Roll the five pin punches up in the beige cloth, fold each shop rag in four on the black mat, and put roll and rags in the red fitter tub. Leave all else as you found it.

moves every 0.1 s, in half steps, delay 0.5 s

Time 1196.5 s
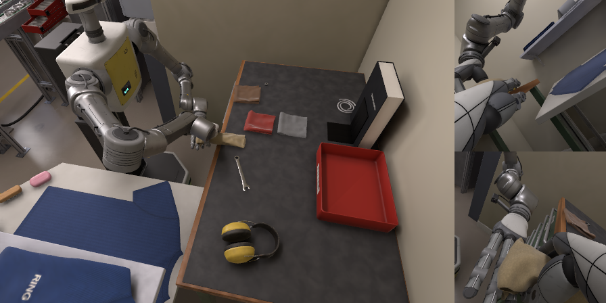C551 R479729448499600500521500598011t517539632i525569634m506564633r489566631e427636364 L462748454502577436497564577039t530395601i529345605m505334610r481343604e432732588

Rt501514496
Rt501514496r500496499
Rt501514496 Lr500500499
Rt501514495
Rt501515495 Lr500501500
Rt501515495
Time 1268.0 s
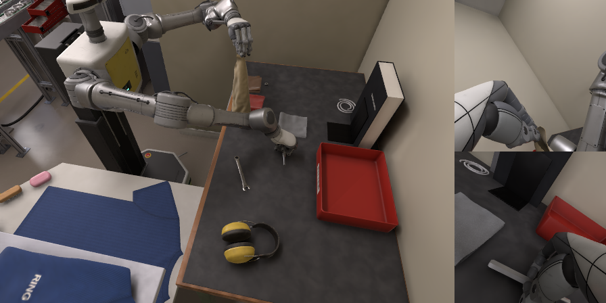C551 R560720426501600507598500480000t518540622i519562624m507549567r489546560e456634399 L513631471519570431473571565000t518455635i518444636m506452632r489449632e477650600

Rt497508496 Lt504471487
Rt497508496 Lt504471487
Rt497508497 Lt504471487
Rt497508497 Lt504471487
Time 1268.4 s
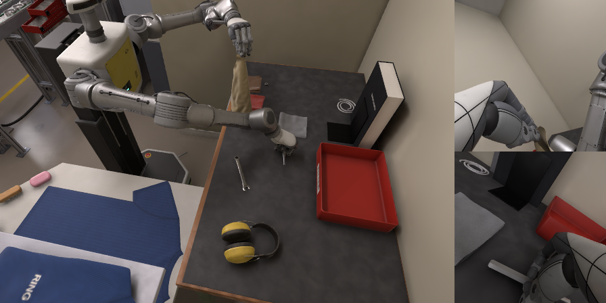C551 R560720426501600507598500480000t518540622i519562624m507549567r489546560e456634399 L513631471519570431473571565000t518455635i518444636m506452632r489449632e477650600

Rt497508497 Lt504471487
Rt497509496 Lt504471487
Rt497509496 Lt504471487
Rt497508496 Lt504471487
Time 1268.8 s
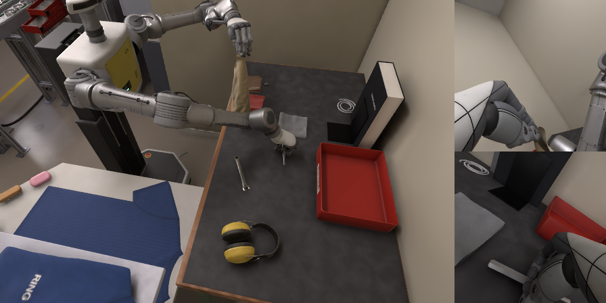C551 R560720426501600507598500480000t518540622i519562624m507549567r489546560e456634399 L513631471519570431473571565000t518455635i518444636m506452632r489449632e477650600

Rt497508496 Lt504471487
Rt497508497 Lt504471487
Rt497508497 Lt504471487
Rt497508497 Lt504471487
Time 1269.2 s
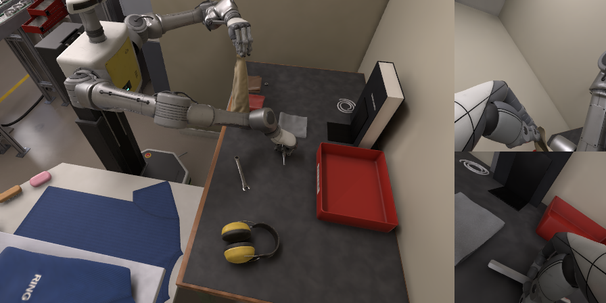C551 R560720426501600507598500480000t518540622i519562624m507549567r489546560e456634399 L513631471519570431473571565000t518455635i518444636m506452632r489449632e477650600

Rt497509496 Lt504471487
Rt497509496 Lt504471487
Rt497509497 Lt504471487
Rt497508497 Lt504471487
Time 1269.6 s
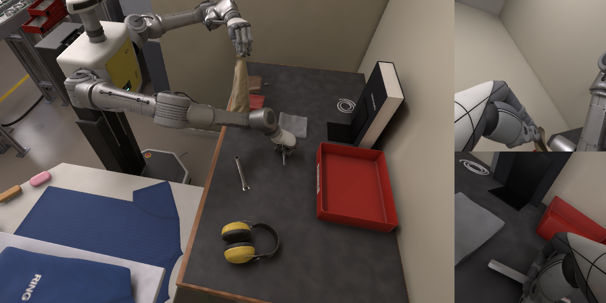C551 R560720426501600507598500480000t518540622i519562624m507549567r489546560e456634399 L513631471519570431473571565000t518455635i518444636m506452632r489449632e477650600

Rt497508497 Lt504471487
Rt497508496 Lt504471487
Rt497508496 Lt504471487
Rt497508496 Lt504471487
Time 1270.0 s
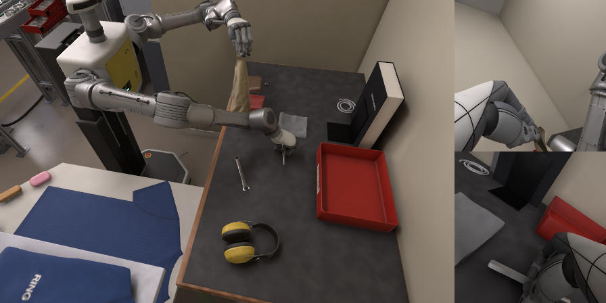C551 R560720426501600507598500480000t518540622i519562624m507549567r489546560e456634399 L513631471519570431473571565000t518455635i518444636m506452632r489449632e477650600

Rt497508497 Lt504471487
Rt497508497 Lt504471487
Rt497508497 Lt504471487
Rt497508497 Lt504471487
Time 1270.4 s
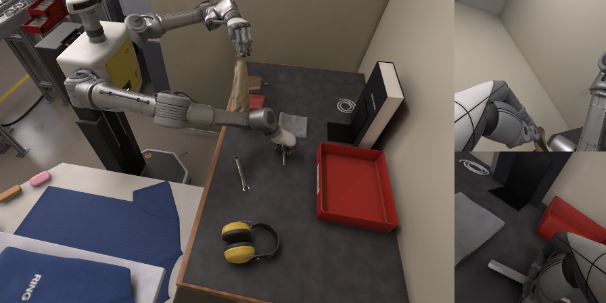C551 R560720426501600507598500480000t518540622i519562624m507549567r489546560e456634399 L513631471519570431473571565000t518455635i518444636m506452632r489449632e477650600

Rt497508497 Lt504471487
Rt497508497 Lt504471487
Rt497508496 Lt504471487
Rt497508496 Lt504471487
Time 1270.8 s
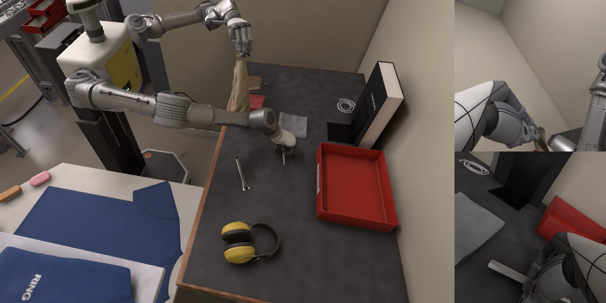C551 R560720426501600507598500480000t518540622i519562624m507549567r489546560e456634399 L513631471519570431473571565000t518455635i518444636m506452632r489449632e477650600

Rt497508497 Lt504471487
Rt497508497 Lt504471487
Rt497508497 Lt504471487
R496500502497500499500t497508497 Lt504471487
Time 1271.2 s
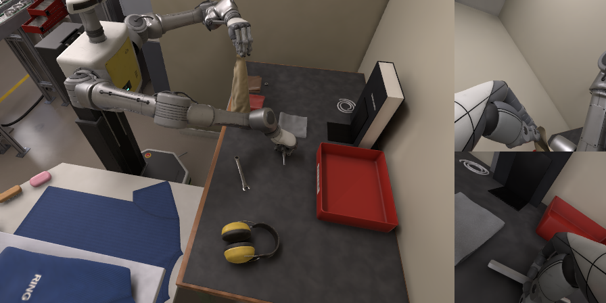C551 R560720426501600507598500480000t518540622i519562624m507549567r489546560e456634399 L513631471519570431473571565000t518455635i518444636m506452632r489449632e477650600

R496502502496500500500t497508497 Lt504471487
R496504502496500500500t497509497 Lt504471487
R497504499496500502500t497509497 Lt504471487
R496502500496500502500t497508497 Lt504471487
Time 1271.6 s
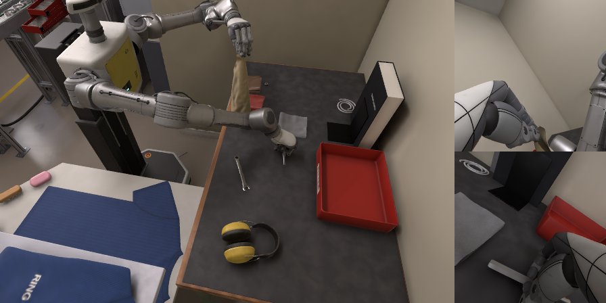C551 R560720426501600507598500480000t518540622i519562624m507549567r489546560e456634399 L513631471519570431473571565000t518455635i518444636m506452632r489449632e477650600

Rt497508496 Lt504471487
Rt497508496 Lt504471487
Rt497508496 Lt504471487
Rt497508497 Lt504471487
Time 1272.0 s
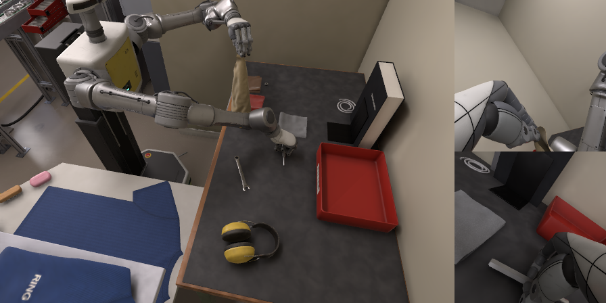C551 R560721427501600504598500480000t518540623i519562624m507549567r489546560e457635401 L513631471519570431473571565000t518455635i518444636m506452632r489449632e477650600

Rt497508497 Lt504471487
Rt498505498i501496498 Lt504471487
Rt500501500i500499500 Lt504471487
Rt500499500i500501500 Lt504471487
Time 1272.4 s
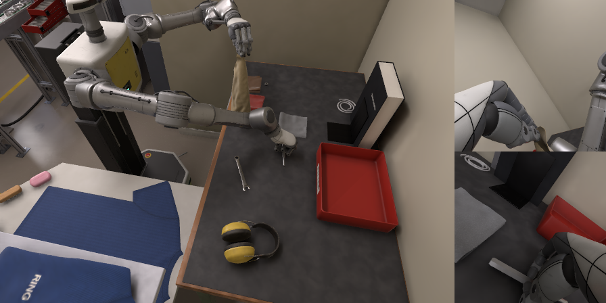C551 R560721427501600503598500480000t518540622i519562624m507549567r489546560e457635401 L513631471519570431473571565000t518455635i518444636m506452632r489449632e477650600

Lt504471487
Rt500498500i500501500 Lt504471487
Ri500502500 Lt504471487
Rt499495500i499505500 Lt504471487
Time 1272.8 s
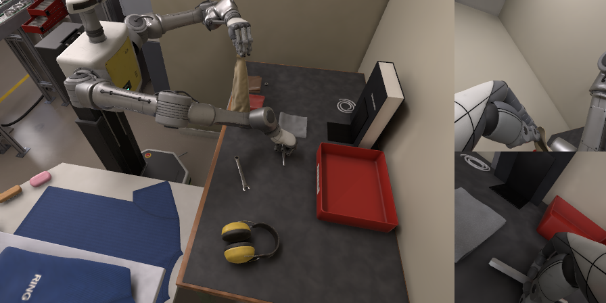C551 R560721427501600503598500480000t518540622i519562623m507549567r489546560e457635401 L513631471519570431473571565000t518455635i518444636m506452632r489449632e477650600

Rt499494500i499506500m500499505r500498504 Lt504471487
Rt499496500m500498508r500499506 Lt504471487
Ri500501500m500499509r500499507 Lt504471487
Rm500499507r500499506 Lt504471487
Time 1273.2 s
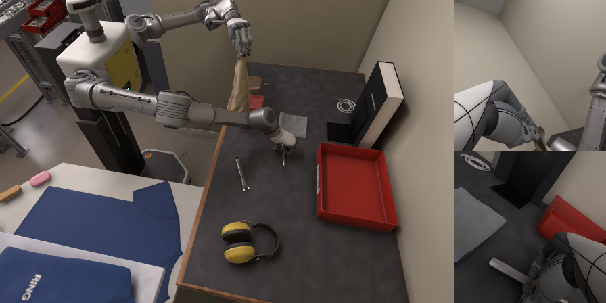C551 R560721427501600503598500480001t518538622i519563624m507549567r489546560e457635401 L513631471519570431473571565000t518455635i518444636m506452632r489449632e477650600

Rm500500502r500499505 Lt504471487
Rm500500502 Lt504471487
Rm500500502 Lt504471487
Rr500500501 Lt504471487
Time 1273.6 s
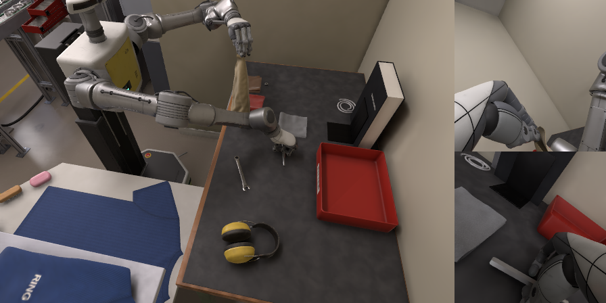C551 R560721427500600503598500480009t517533622i518569624m507547573r489545565e457635401 L513631471519570431473571565000t518455635i518444636m506452632r489449632e477650600

Rm500500502 Lt504471487
Lt504471487
Lt504471487
Lt504471487
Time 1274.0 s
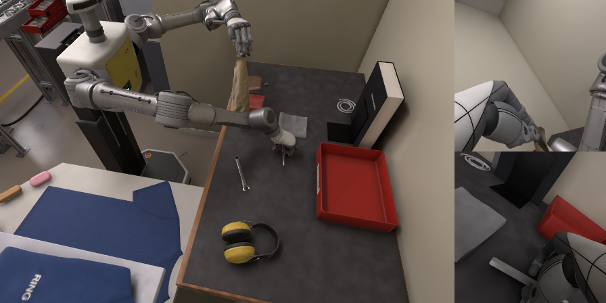C551 R560721427501600503598500480008t517533622i518569624m507547578r489544570e457635401 L513631471519570431473571565000t518455635i518444636m506452632r489449632e477650600

Lt504471487
R497494499 Lt504471487
R496484500501500497500 Lt504471487
R496470500 Lt504471487
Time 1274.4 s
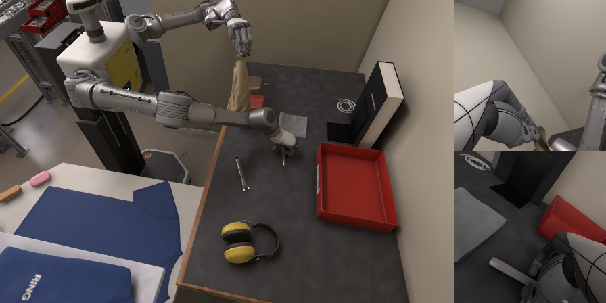C551 R560721427501600503598500480008t517533622i518569624m507547580r489544571e457635401 L513631471519570431473571565000t518455635i518444636m506452632r489449632e477650600

R494462501502500495500 Lt504471487
R491456500504500494500 Lt504471487
R486454498506500493500e485474482 Lt504471487
R479456492510498493500 Lt504471487
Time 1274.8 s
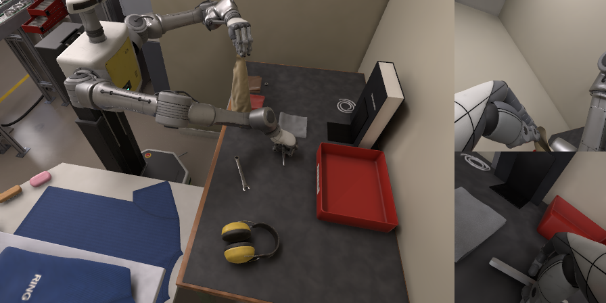C551 R560721426501600503598500480008t517533622i518569624m507547580r489544571e456634400 L513631471519570431473571565000t518455635i518444636m506452632r489449632e477650600

R470460487516496493500 Lt504471487
R463462482521494493500 Lt504471487
R454466477525494493500 Lt504471487
R447470476528492494500 Lt504471487
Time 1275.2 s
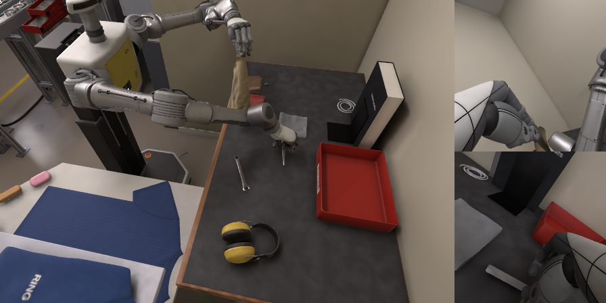C551 R559711427506600506598495480008t517533622i518569624m507547580r489544571e453628396 L513631471519570431473571565000t518455635i518444636m506452632r489449632e477650600

R444474477531492497500 Lt504471487
R443476480533492496500 Lt504471487
R443478482535492495500 Lt504471487
R446484487536492497500e455492464 Lt504471487
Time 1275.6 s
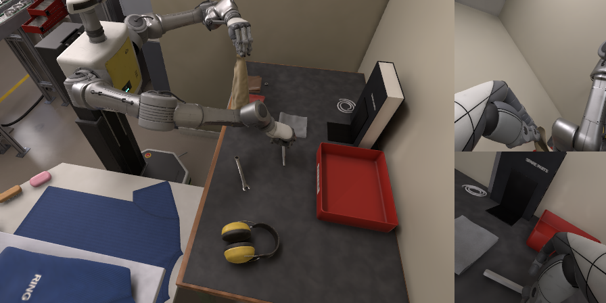C551 R553704424511598517598493483008t517533622i518569624m507547580r489544571e444625383 L513631471519570431473571565000t518455635i518444636m506452632r489449632e477650600

R451486494535490499500e467480480 Lt504471487
R452486502535492499500e476470491 Lt504471487
R455488507532494498500e486458502 Lt504471487
R455488507530494499500e493458510 Lt504471487
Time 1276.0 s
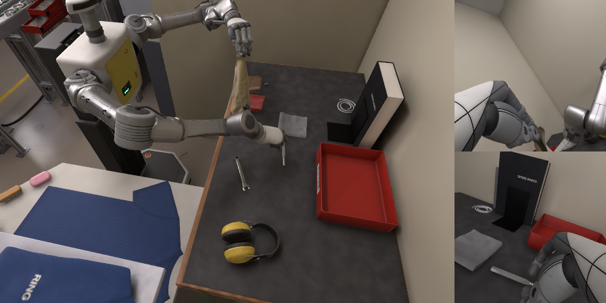C551 R542698421513591539599492486008t517533622i518569624m507547580r489544571e430626368 L513631471519570431473571565000t518455635i518444636m506452632r489449632e477650600

R454488510529494500500e494468507 Lt504471487
R449490514528494503500e491484500 Lt504471487
R453490513528494503500 Lt504471487
R456492514528494503500 Lt504471487
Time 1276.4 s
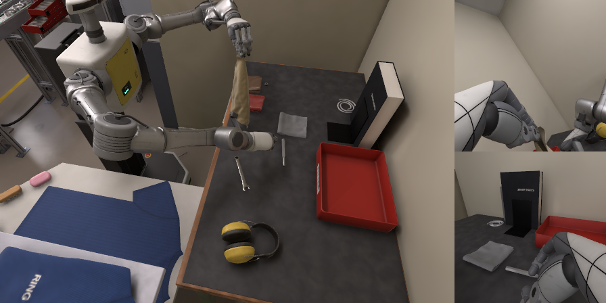C551 R532694420512578561599493490008t517533622i518569624m507547580r489544571e423621364 L513631470519570431473571565000t518455635i518444636m506452632r489449632e477650600

R456492515528496503500e483522481 Lt504471487
R456494520528496503500e481530478 Lt504471487
R456496518526496504500e486524484 Lt504471487
R461496520523494503500 Lt504471487
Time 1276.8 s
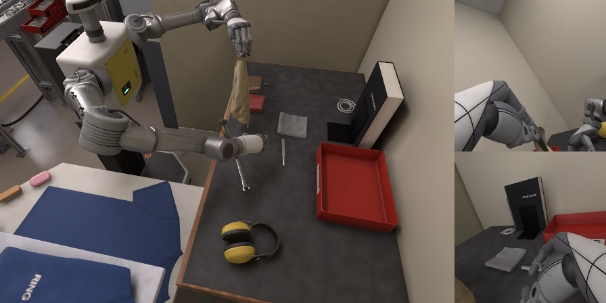C551 R523691422509563577600495492008t517533622i518569624m507547580r489544571e419617363 L513631470519570431473571565000t518455635i518444636m506452632r489449632e477650600

R465498520521496502500 Lt504471487
R473498519518496501500 Lt504471487
R480500514513498500500 Lt504471487
R486500508509498500500 Lt504471487
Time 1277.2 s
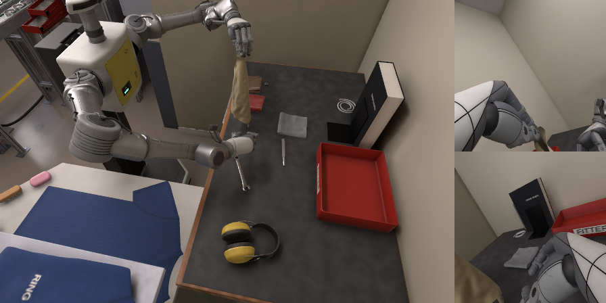C551 R514689426506547588600498495008t517533622i518569624m507547580r489544571e414621358 L513630470519570431473571565000t518455635i518444636m506452632r489449632e477650600

Lt504471487
Lt504471487
Lt504471487
Lt504471487
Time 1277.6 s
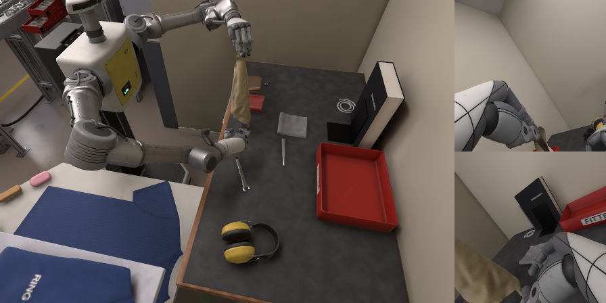C551 R507688430503533594600500497008t517533622i518569624m507547580r489544571e412624357 L513631470519570431473571565000t518455635i518444636m506452632r489449632e477650600

Lt504471487
Lt504471487
Lt504471487
Ri500500501 Lt504471487
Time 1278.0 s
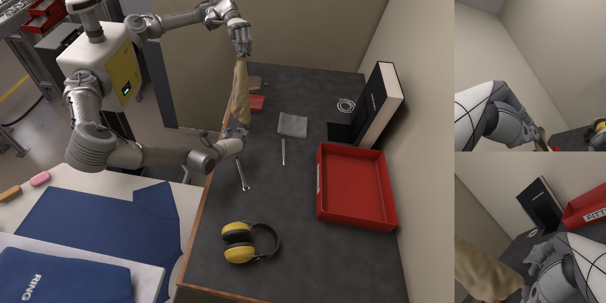C551 R506688430502531595600500498008t517533622i518569624m507547580r489544571e412625356 L513631470519570431473571565000t518455635i518444636m506452632r489449632e477650600

Rt499495504i499507506m499500507r500499502 Lt504471487
Rt496482511i499521512m499504525r499499519 Lt504471487
Rt493466512i502534511m497536549r498516547 Lt504471487
Rt493462506i504534505m497560547r498550557 Lt504471487
Ri506519500m499559528r500565540 Lt504471487
Ri506510499m503531508r501554514 Lt504471487
Rm503514500r502524501 Lt504471487
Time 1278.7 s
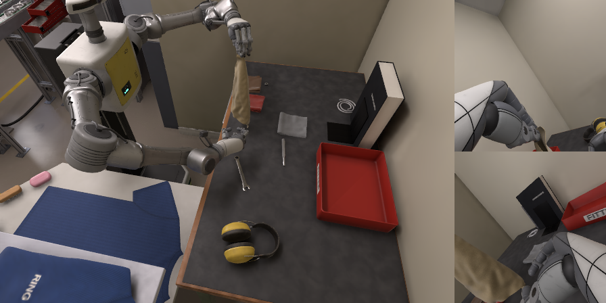C551 R506688430502531595600500498012t516531625i518573628m507546584r489543572e412625356 L513631470519570431473571565000t518455635i518444636m506452632r489449632e477650600

Rr501511499 Lt504471487
Lt504471487
Rr500503499 L498498501500498500500t504471487
L499498503500496500500t504471487
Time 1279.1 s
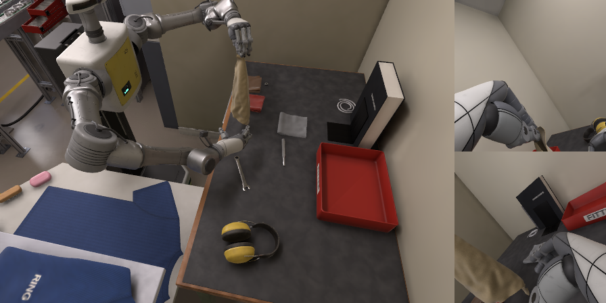C551 R506688430502531595600500498099t509492634i522609636m504605636r488595633e412625356 L513631470519570431473571565000t518455635i518444636m506452632r489449632e477650600

L499500503500494500500t504471487
L499498503501492502500t504471487
L500498504501490502500t504471487
L502498504500488500500t504471487
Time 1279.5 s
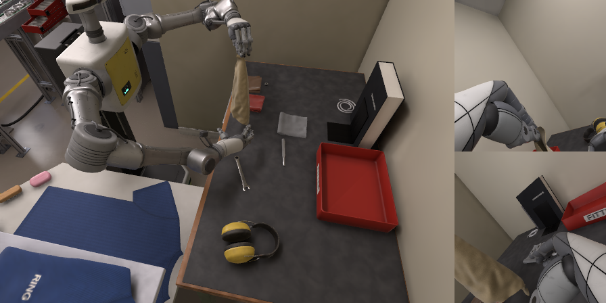C551 R506688430502531595600500498104t509490633i525611635m506613636r489613632e412625356 L513631470519570431473571565000t518455635i518444636m506452632r489449632e477650599

L502500505498486501500t504471487
L504498505499484503500t504471487
L504498505501480502500t504471487
L504498505501480502500t504471487
